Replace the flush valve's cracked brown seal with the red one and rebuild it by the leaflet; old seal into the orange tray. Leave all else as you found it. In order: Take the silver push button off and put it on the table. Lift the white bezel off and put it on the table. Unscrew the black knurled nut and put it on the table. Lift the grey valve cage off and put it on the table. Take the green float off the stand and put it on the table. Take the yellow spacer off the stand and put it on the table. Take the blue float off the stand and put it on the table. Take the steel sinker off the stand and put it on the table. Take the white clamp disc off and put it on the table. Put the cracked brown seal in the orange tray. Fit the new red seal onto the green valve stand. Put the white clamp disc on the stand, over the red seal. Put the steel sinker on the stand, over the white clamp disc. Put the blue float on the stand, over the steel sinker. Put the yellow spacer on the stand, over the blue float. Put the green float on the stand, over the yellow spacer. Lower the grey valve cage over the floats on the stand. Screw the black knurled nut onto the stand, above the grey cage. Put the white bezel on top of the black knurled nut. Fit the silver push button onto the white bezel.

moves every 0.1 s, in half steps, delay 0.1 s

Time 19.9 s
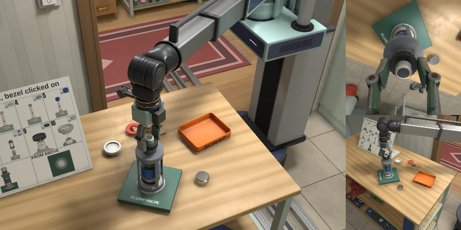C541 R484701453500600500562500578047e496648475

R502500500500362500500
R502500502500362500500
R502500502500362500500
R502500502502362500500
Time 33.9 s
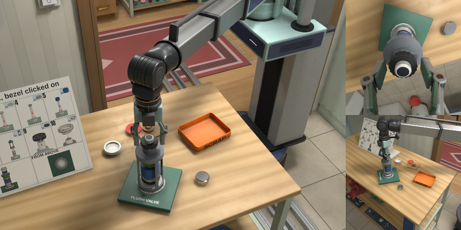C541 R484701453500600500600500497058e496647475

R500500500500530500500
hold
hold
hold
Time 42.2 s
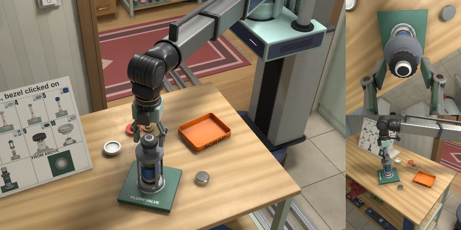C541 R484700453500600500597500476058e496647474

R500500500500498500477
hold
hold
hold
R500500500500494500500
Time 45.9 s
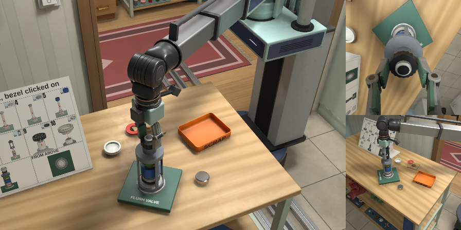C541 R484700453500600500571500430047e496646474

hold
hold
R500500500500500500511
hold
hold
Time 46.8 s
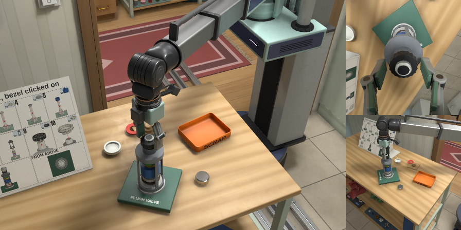C541 R484700453500600500572500431058e496646474

R500500500500622500500
R500500500500630500500
R500500500500630500500
R500500500500632500500
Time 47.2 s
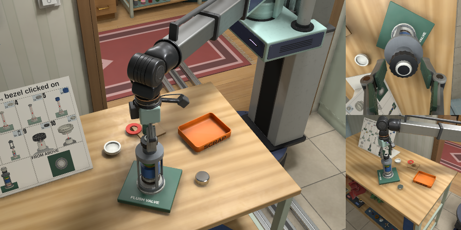C541 R484700453500600500522500402058e496646474

R500500500500630500500
R500500500500632500500
R500500500500630500500
R500500500500632500500
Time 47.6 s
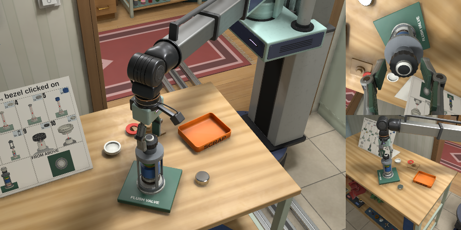C541 R484700453500600500438500421058e496646475

R500500500500630500500
R500500500500632500500
R500500500500630500500
R500500500500632500500
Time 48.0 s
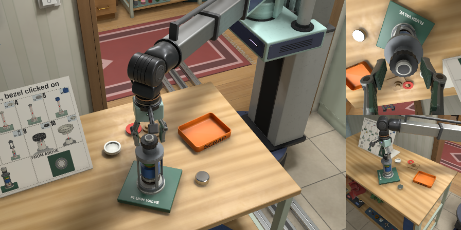C541 R484700453500600500401500488058e496646475

R500500500500630500500
R500500500500608500500
R500500500500566500500
hold
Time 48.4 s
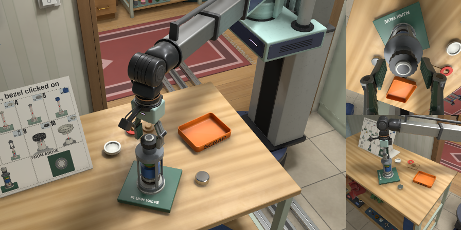C541 R484700453500600500419500559058e496646475

hold
hold
hold
R500500500500500500477
hold
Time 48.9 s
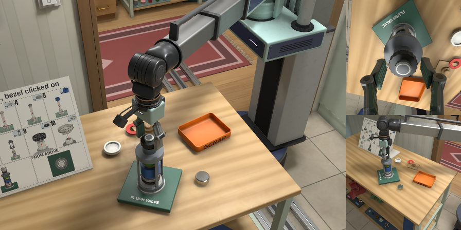C541 R484700453500600500427500569058e496646475

hold
hold
hold
hold
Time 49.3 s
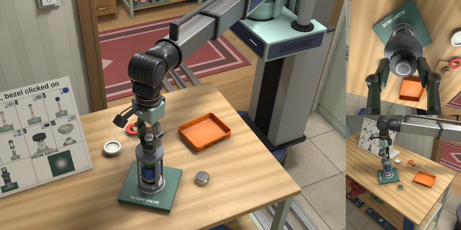C541 R484700453500600500428500569047e496646475

hold
R500498500
R500494500500492500500
R500494500500456500500
R500494500500416500500
R500494500500388500500
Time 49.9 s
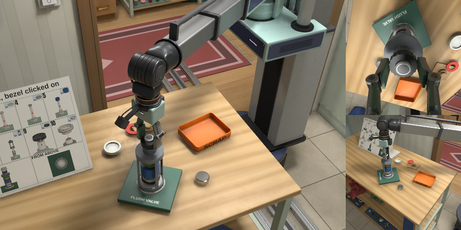C541 R484700453500600500419500558047e496646475

R500494500500376500500
R500494500500372500500
R500494500500370500500
R500494500500370500500
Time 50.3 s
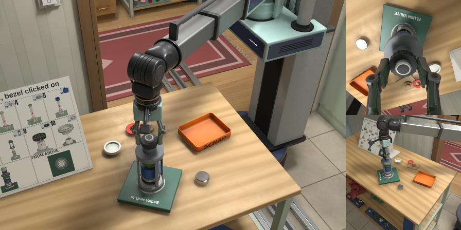C541 R484699453500600500401500489047e496646475

R500494500500370500500
R502494500500372500500
R502494500500372500500
R502494500500372500500
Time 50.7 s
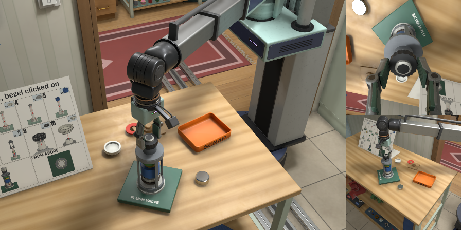C541 R484699453500600500437500423047e496646475

R502494500500370500500
R502494500500370500500
R502494502500378500500
R502498502500414500500
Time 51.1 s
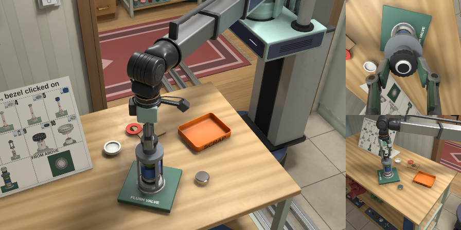C541 R484698453500600500509500400047e496645474

R502500502500454500500
hold
hold
hold
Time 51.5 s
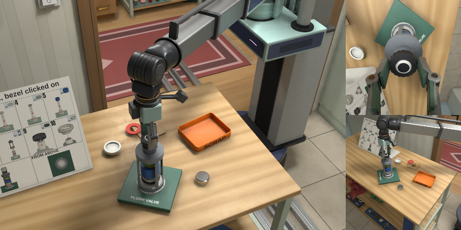C541 R484698453500600500537500407047e496645475

hold
R502492500
R502482502
R502468502
R498460500
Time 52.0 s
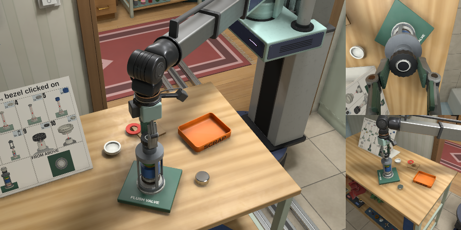C541 R484697453500600500537500407047e496644474

R478450500500504500500
R451448497
R417464493500506500500
R397490491500506500500
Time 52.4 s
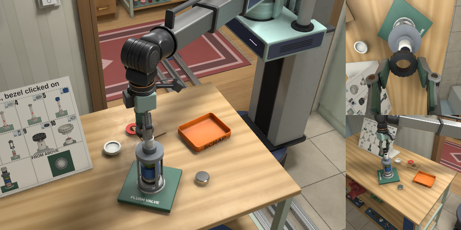C541 R479688452500600500536500407047e493637474

R386520491500506500500
R388544491500506500500
R401568492500506500500
R415588494500506500500
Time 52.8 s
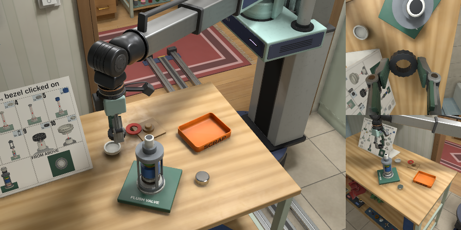C541 R462691451500600500533500406047e476638472

R434604494500506500500
R450612495500506502500
R465618496500506502500
R475622499500506502500
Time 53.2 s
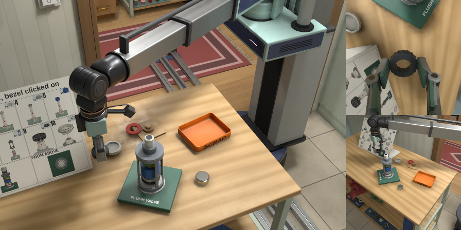C541 R449710449500600500529500404047e464653470

R486624499500506500500
R492624500500506500500
R498618500
R500610500498504500500
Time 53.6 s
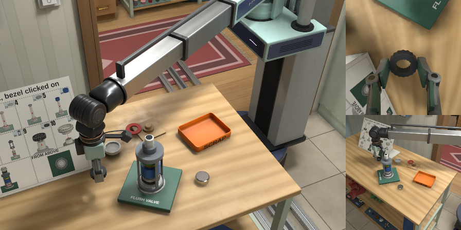C541 R446731449500600500526500403047e461672469

R500590500
R500568500
R500540500500500500500
R500520500
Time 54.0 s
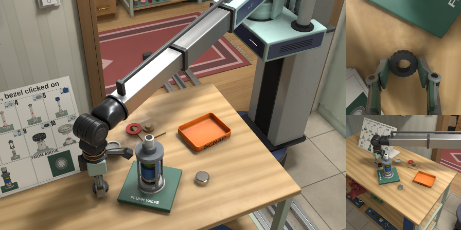C541 R446746449500600500524500403047e461687470

R500508500
hold
hold
R500502500500500500518
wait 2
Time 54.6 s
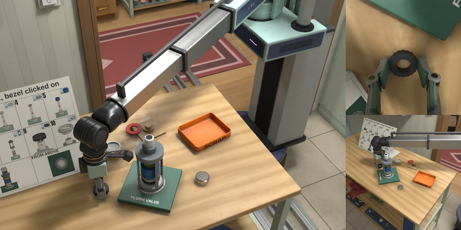C541 R446748449500600500524500403047e461689469

hold
hold
hold
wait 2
R500478500
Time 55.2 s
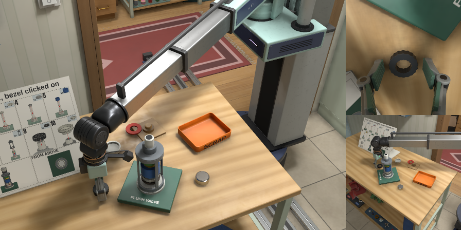C541 R446748449500600500524500403065e461689470

R500454500500504500500
R502422500500526500500
R502400500500554500500
R504382499500582500500
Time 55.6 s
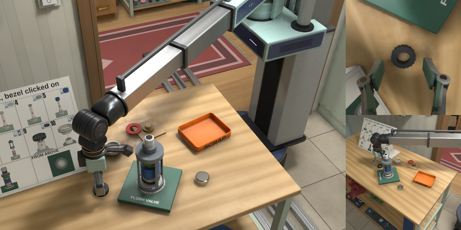C541 R446742449500600500520500402065e461684470

R506376501500602500500
R513372502500614500500
R521374502500618500500
R535376504500618500500
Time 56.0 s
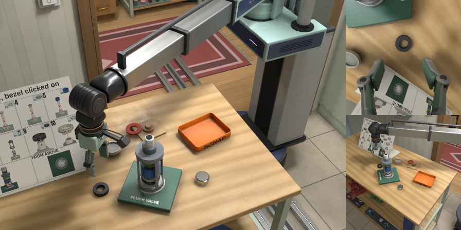C541 R447721449500600500465500406065e462665470

R548382505500618500495
R566392506500618500500
R583408507500620498500
R601430509500620498500
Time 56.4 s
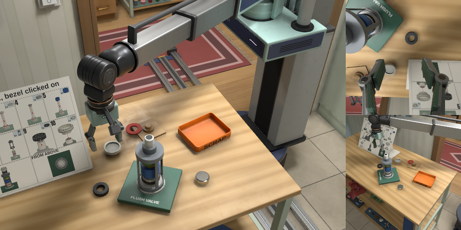C541 R456698450499600500409499459060e469646471

R614452509500618498500
R616484511502612500500
R609512508502600500500
R579550508500568500500
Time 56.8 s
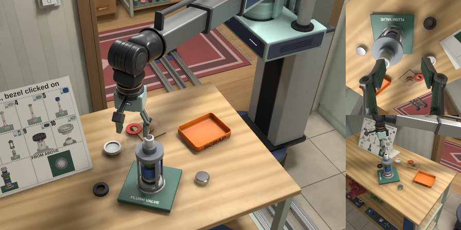C541 R473690452500600500402500519060e486638473

R545578504
R518582501500512498500
R506568499
R502540500
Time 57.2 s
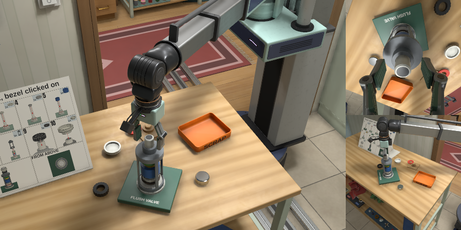C541 R484701453500600500412500548060e496647475

hold
hold
hold
R500500500500500500470
hold
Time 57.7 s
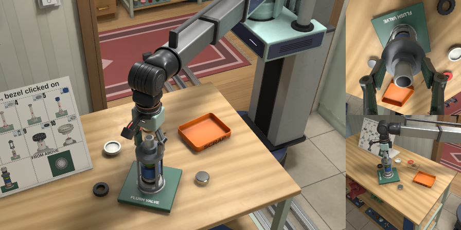C541 R484706453500600500412500548060e496652475

hold
hold
hold
hold
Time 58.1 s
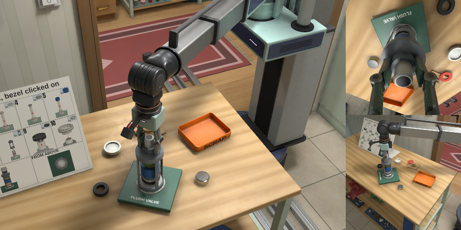C541 R484706453500600500412500548038e496652475

R500496500
R500480500
R500456500
R500424500
R500402500
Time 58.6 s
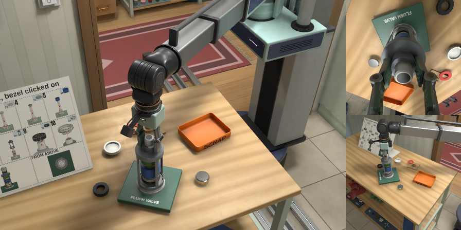C541 R484703453500600500412500548038e496649475

R500384500
R500376500
R500372500
R500372500
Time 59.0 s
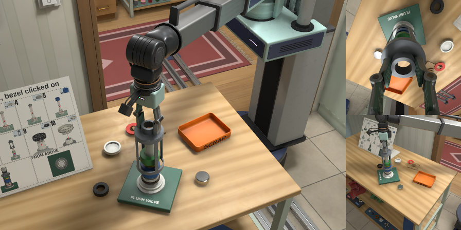C541 R484684453500600500412500548038e496633474

R500374500
R497378496
R487396476
R476422448
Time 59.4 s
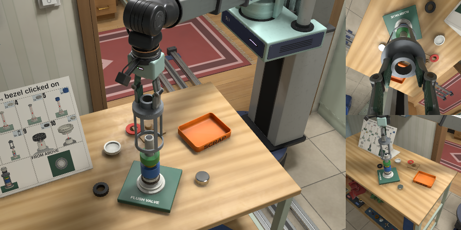C541 R484665453500600500412500548038e495613474

R460462416
R451496393500498500500
R449536390
R452568397
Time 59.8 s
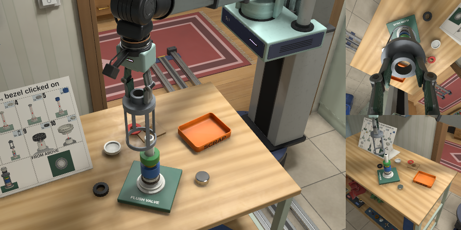C541 R478653441500600500412500548038e489604461

R460596418
R470612437
R479626455
R486634468
